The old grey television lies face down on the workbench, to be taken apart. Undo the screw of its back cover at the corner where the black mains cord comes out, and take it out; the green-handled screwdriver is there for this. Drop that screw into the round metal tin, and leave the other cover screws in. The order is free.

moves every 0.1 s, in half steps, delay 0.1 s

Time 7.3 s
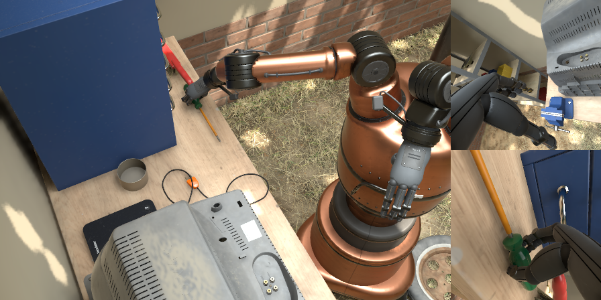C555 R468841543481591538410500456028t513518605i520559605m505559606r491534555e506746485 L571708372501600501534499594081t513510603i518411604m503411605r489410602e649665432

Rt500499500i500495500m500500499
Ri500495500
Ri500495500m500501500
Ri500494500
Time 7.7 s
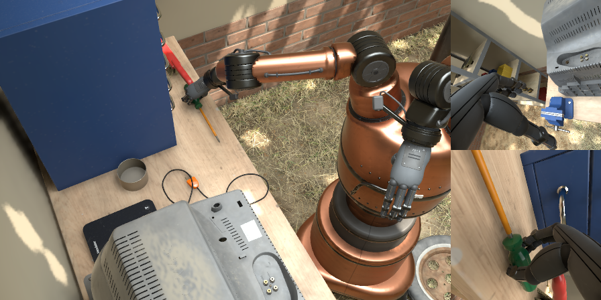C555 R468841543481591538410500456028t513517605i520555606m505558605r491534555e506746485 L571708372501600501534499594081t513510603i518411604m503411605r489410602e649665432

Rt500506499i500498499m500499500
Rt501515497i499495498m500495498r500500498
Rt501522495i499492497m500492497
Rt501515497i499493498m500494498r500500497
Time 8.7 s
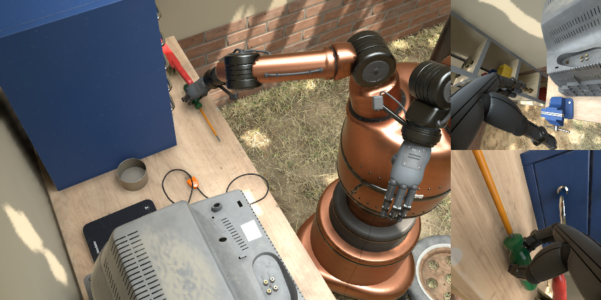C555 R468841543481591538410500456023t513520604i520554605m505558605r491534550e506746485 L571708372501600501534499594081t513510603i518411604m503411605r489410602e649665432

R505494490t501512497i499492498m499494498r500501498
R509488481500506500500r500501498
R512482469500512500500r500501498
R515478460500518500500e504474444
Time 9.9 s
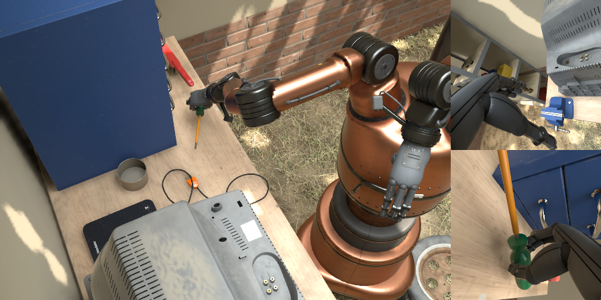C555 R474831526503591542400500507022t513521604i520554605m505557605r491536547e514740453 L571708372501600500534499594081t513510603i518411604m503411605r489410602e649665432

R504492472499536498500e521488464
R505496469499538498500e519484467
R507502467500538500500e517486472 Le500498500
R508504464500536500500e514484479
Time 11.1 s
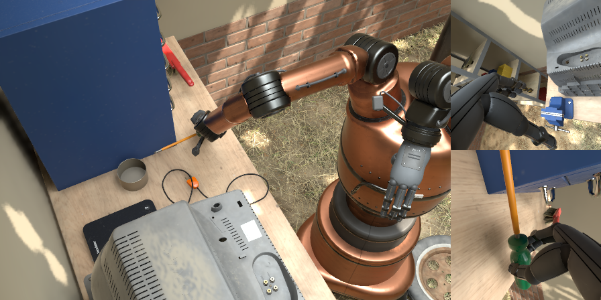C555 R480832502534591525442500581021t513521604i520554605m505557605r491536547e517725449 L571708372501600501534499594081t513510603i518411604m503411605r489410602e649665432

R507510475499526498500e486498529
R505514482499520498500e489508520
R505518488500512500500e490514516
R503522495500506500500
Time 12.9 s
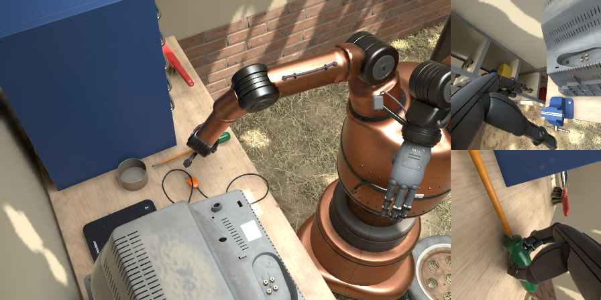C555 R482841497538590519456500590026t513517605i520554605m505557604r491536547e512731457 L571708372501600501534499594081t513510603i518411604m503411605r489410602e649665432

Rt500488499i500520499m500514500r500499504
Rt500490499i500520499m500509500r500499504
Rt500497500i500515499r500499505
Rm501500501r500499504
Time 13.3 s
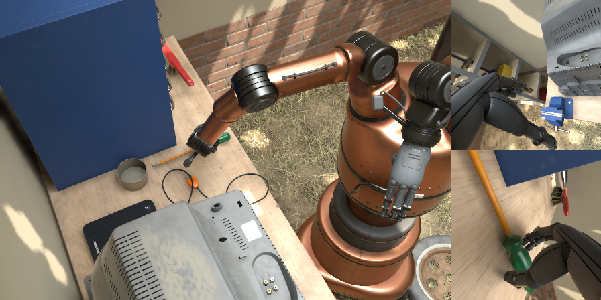C555 R482841498538590519456500590052t513507604i519573604m505570604r491535551e512731457 L571708372501600501534499594081t513510603i518411604m503411605r489410602e649665432

Ri500497501r500499504
Ri500493501
hold
Ri501495501
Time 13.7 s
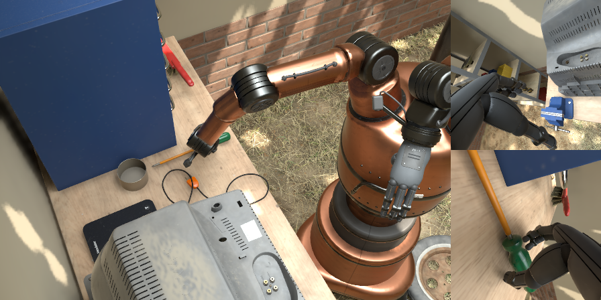C555 R482841498538590519456500590051t512508604i519573605m506570605r491534555e512731457 L571708372501600501534499594081t513510603i518411604m503411605r489410602e649665432

Ri501496501
hold
Re497498509
Ri501497500e491494526
R502502499e487492540
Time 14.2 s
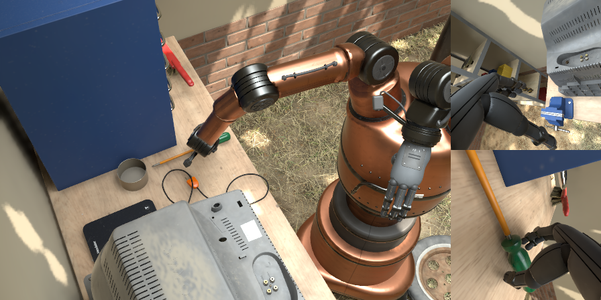C555 R481841498538591519456500590049t512508604i520570606m506570605r491534555e512731458 L571708372501600501534499594081t513510603i518411604m503411605r489410602e649665432

Ri500497500e485492548
Re486494550
Re488494552
Re488502552
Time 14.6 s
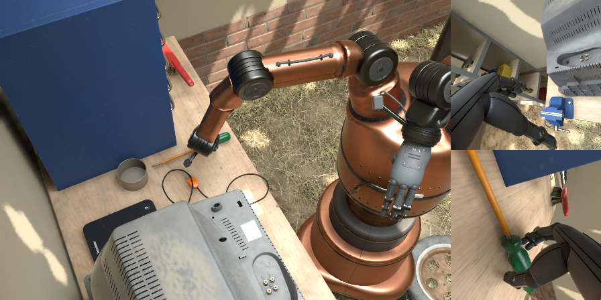C555 R481841498538591519456499590049t512508604i520569606m506570605r491534555e509729467 L571708372501600501534499594081t513510603i518411604m503411605r489410602e649665432

R502502501e490502557
Re492504557
R503498503498500501500i501499499e495498554
R508474506493500512500e502464548
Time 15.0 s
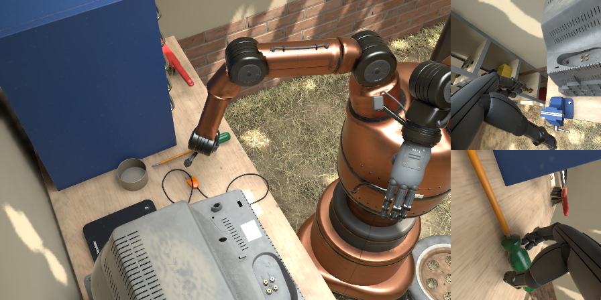C555 R482841497538591519455500589048t512508604i520568606m506570605r491534555e507729479 L571708372501600501534499594081t513510603i518411604m503411605r489410602e649665432

R513448509490502522500i500501500e512424534
R519436509487500525500i500502500e519414521
R519438509487496525500
R513460509485472519500
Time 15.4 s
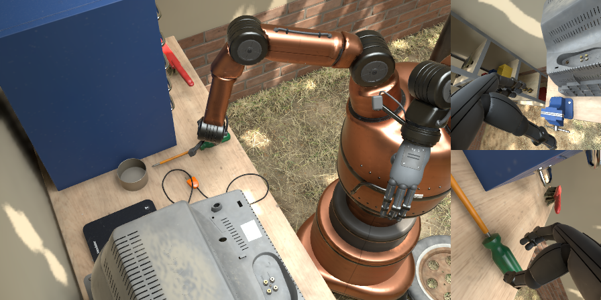C555 R484832499525596513455500589048t512508604i520569605m506570605r491534555e509717486 L571708372501600501534499594081t513510603i518411604m503411605r489410602e649665432

R508482506485444511500
R507494504485432507500
R507496502488432508500
R505494503488432508500
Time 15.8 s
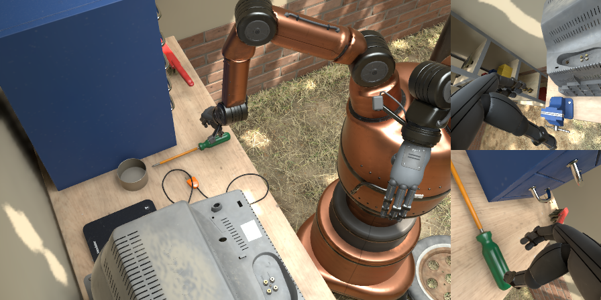C555 R486827500511599506423504564049t513508604i520569605m506570605r491534555e513704492 L571708372501600501534499594081t513510603i518411604m503411605r489410602e649665432

R505494503488428510500
R505496503491424513500
R505498503492422515500e515508583
R507498502494416514500
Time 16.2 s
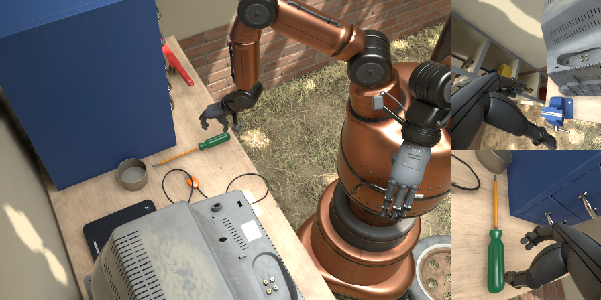C555 R487826500501600501401501515049t513508604i520569605m506570605r491534555e516704507 L571708372501600501534499594081t513510603i518411604m503411605r489410602e649665432

R506498505497412518500
R506500505498410520500
R505500503500408521500
R507502504505408524500
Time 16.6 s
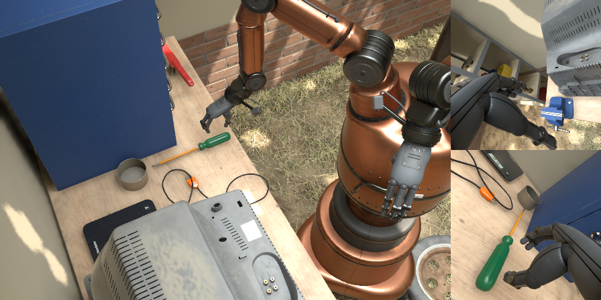C555 R488826500489599495413488451049t513508604i520569605m506570605r491534555e520708522 L571708372501600501534499594081t513510603i518411604m503411605r489410602e649665432

R507504504508408525500
R507506502510408526500
R507506502514410527500
R509508502516412526500
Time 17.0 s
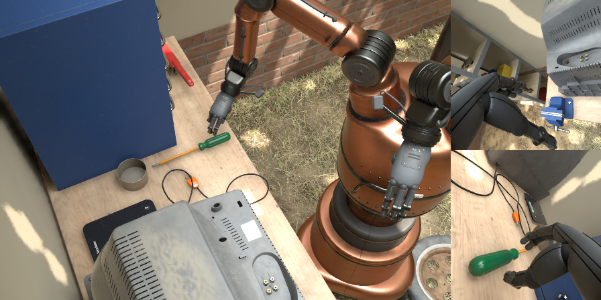C555 R489826501475596489468481407049t513508604i520569605m506570605r491534555e519713524 L571708373501600501534499594081t513510603i518411604m503411605r489410602e649665432

R509508502519412528500
R509508502521414529500e488506481
R506514500521426527500e488508483
R498532499513458517500e486526490
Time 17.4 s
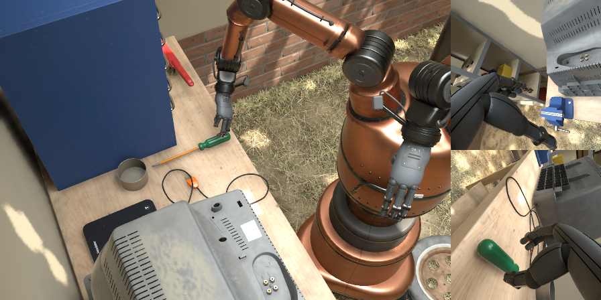C555 R490828501465592483527492404049t513508604i520569605m506570605r491534555e517714521 L571708372501600501534499594081t513510603i518411604m503411605r489410602e649665432

R490546495e487542498
R488546495
R491538497
R493530496500500500500
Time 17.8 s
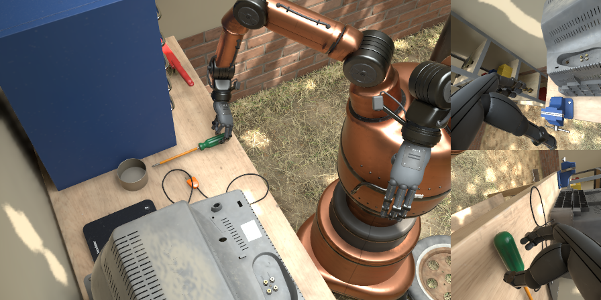C555 R488838500462591481545500411049t512508604i520569605m506570605r491534555e514724520 L571708372501600501534499594081t513510603i518411604m503411605r489410602e649665432

R495522497
R498514499
R499508498
Ri500501501
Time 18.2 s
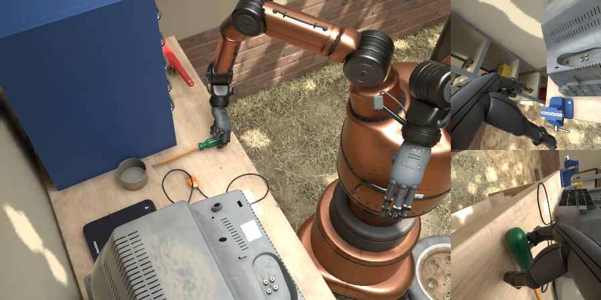C555 R487841500462590481545500411048t513508604i520569605m506570605r491534555e513727520 L571708372501600501534499594081t513510603i518411604m503411605r489410602e649665432

hold
hold
Rt500506500i500495500m500495499
Rm500495500
Rm500495500
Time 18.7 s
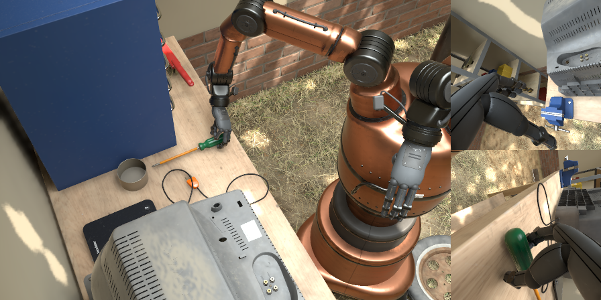C555 R488841500462591480545499411047t513509604i519568605m506569605r491534555e513727520 L572708373501600501534499594081t513510603i518411604m503411605r489410602e649665432

Rt500504500i501495500m500495500
Rt500504500m500495500
Rt500504500m500495500
Rt500504500i500501500m500495500 L498500501
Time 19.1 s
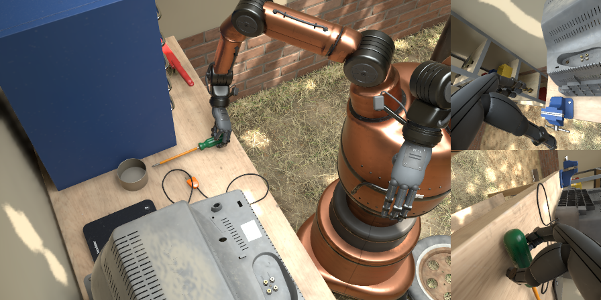C555 R488841499462591480545499411037t513515604i520566605m506562605r491534555e513727519 L572708372501600501534499594081t513510603i518411604m503411605r489410602e649665432

Rt500504500m500495500
Rm500495500
Rt500501500i500499501m500499500
Rt500506499i500496500m499497498r500500499
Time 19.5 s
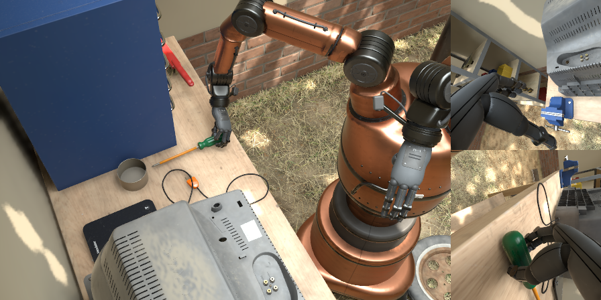C555 R488841500462591480545499411032t513518605i519567605m506558606r491534555e513727519 L571708372501600501534499594081t513510603i518411604m503411605r489410602e649665432

Rt501511498i500493500m499495498r500500497
R496504501t501514497i500492499m499493497
R494494502i500491499m500492497
R494482502m500490497r500500498
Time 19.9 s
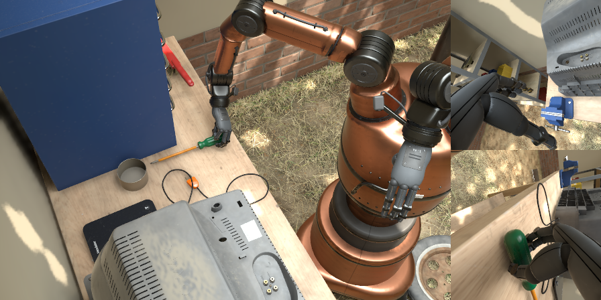C555 R487841500462591480545499411026t514522604i519563605m505559605r491534553e513727519 L571708372501600501534499594081t513510603i518411604m503411605r489410602e649665432

R495470497t498507498i500498500m500490497r500500498
R497464497t498504499i500501501m500491498r500500498
R497462497t498505499r500500498
R495468497t498508498i501500500r500501498
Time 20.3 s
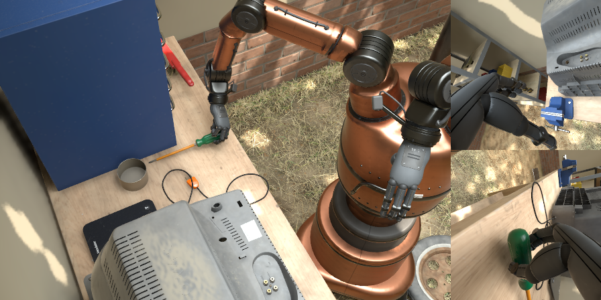C555 R486835499462591481545500411025t514521604i519560605m505558606r491534550e514720518 L571708372501600501534499594081t513510603i518411604m503411605r489410602e649665432

R498482499t498511498i500498500m500491497r500501498
Rt499512497r500501498
Rm500490496
Rt499513497i500497499m499488496r500501499
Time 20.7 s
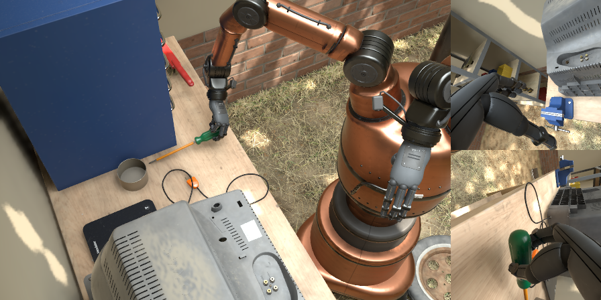C555 R486832499462591481545500411024t513522604i519558605m506558606r491535548e514718517 L571708372501600501534499594081t513510603i518411604m503411605r489410602e649665432

R500496500t499517495i500495499m499485495
R498490499t501525491i499491497m499481492
R498486499t501526491
Rt501526490m499481491
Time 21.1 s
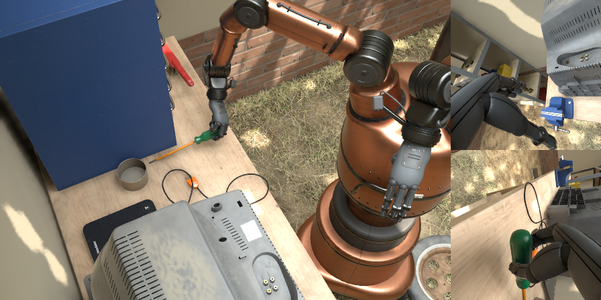C555 R485831499462591481545500411021t513523604i519556604m506558606r491536547e514718517 L571708372501600501534499594081t513510603i518411604m503411605r489410602e649665432

R500496500
Rt500525490
hold
R500498500
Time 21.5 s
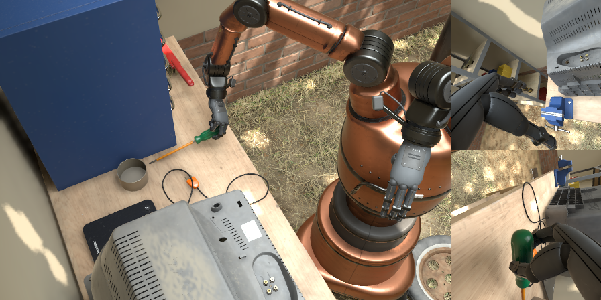C555 R485830499462591481545500411020t514524604i519556604m507558606r491536547e514717517 L571708372501600501534499594081t513510603i518411604m503411605r489410602e649665432

R502492499e501492504 L502492499e500492500
R502480499e501482504 L502482499e500482500
R500470500e501472502 L501470502e500470500
R500462500e501464502 L501462502e500462500
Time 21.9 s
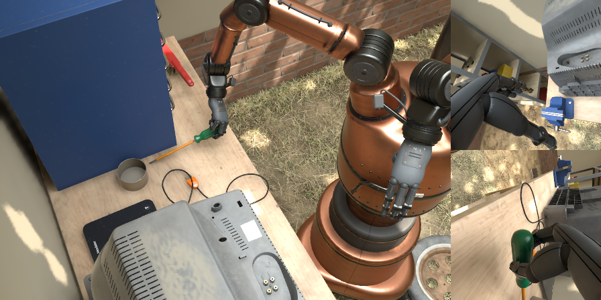C555 R485828499462591481545500411020t513524604i519556604m507558606r491536547e514715517 L571706372501600501534499594081t513510603i518411604m503411605r489410602e649663432

R501454502e500456500 L500454500e500458500
R502446501e501448498 L502446499e500458500
R502450499e502452499 L502452499e500460500
R500458500e500460500 L500460500e500460500
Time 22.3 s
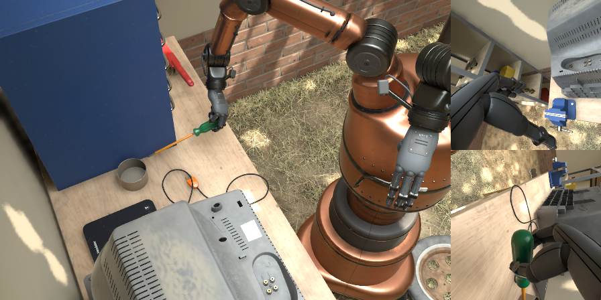C555 R485817499462591481545500411020t513524604i519556604m507558606r491536547e515703517 L571695372501600500534499594081t513510603i518411604m503411605r489410602e649652432

R500460500e500460500 L500460500e500460500
R500458500m498480491r500501499e500458500 L500458500e500460500
R500456500e500458500 L500458500e500460500
R501458502e500460500 L502460499e500458500
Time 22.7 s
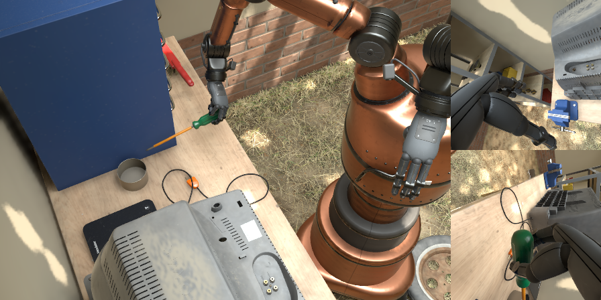C555 R485809499462591481545500411020t513524604i519556604m507558606r491536547e515696517 L571687372501600500534499594081t513510603i518411604m503411605r489410602e649646432

R500458500e500460500 L502460499e500458500
R500458500e500458500 L501458502e500458500
R502458499e500458500 L501458502e500458500
R502458499e500458500 L502458499e500458500
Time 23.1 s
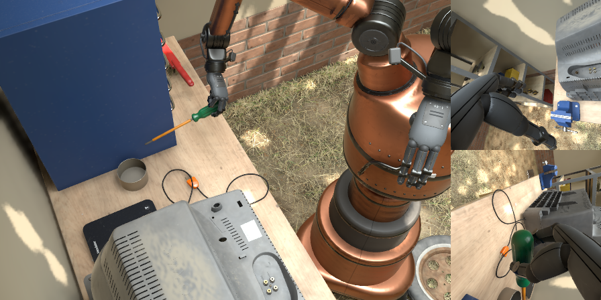C555 R485800499462591481545500411020t513524604i519555604m508557606r491537546e515687517 L571678372501600501534499594081t513510603i518411604m503411605r489410602e649636432

R500458500e501458502 L502458499e500458500
R500456500e501458502 L500458500e500458500
R501456502e500458500 L500458500e500458500
R501456502e500458500 L500458500e500458500
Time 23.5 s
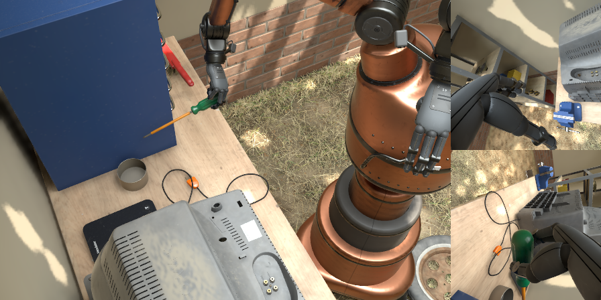C555 R485789499462591481545500411020t513524604i519555604m508557606r491537546e515675517 L571668372501600501534499594081t513510603i518411604m503411605r489410602e649625432

R502456499e500458500 L502458499e500458500
R502458499t502524491i500494499m497479490e500460500 L502460499e500458500
R500466500e498466501 L502464501e500458500
R500476500e497474503 L501474502e502462499
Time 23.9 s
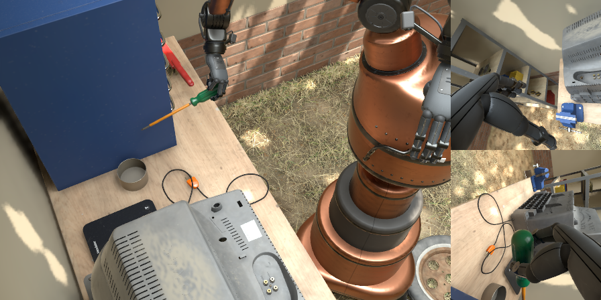C555 R485780499462591481545500411020t513524604i519555604m508557606r491537546e515667517 L571659372501600501534499594081t513510603i518411604m503411605r489410602e649616432

R502486499 L500486500e500478500
hold
hold
hold
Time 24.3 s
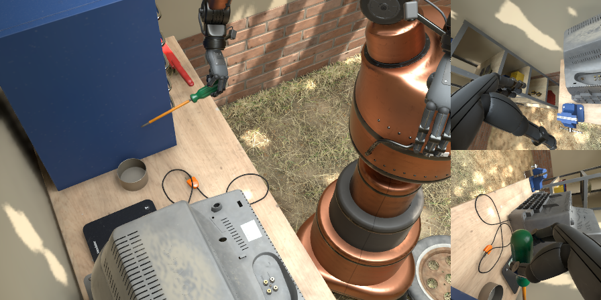C555 R485778499462591481545500411019t513524604i520555604m509557606r491537546e514665517 L571656372501600501534499594081t513510603i518411604m503411605r489410602e649613432

hold
hold
hold
Le492498515
Le487496525
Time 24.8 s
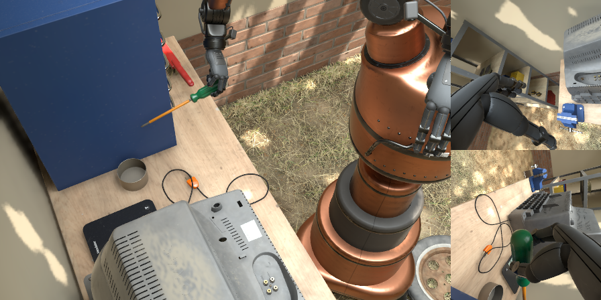C555 R485778499462591481545500411019t513524604i520555604m509557606r491537546e514665517 L571656372501600501534499594081t513510603i518411604m503411605r489410602e648613433

Le485496527
Rt502525490m495478489 Le483496526
Le483498526
R500498500 Le483498526
